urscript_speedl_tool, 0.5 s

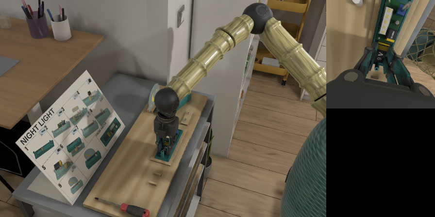R 13 966 880, -1 100 0, 93 1 -36, 25. Camera 1026, 0 66 75, 100 0 0

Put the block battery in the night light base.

speedl(in_tool([0.001, -0.001, 0.009, 0.00, 0.00, 0.00]), a=5)
rq_move(164)
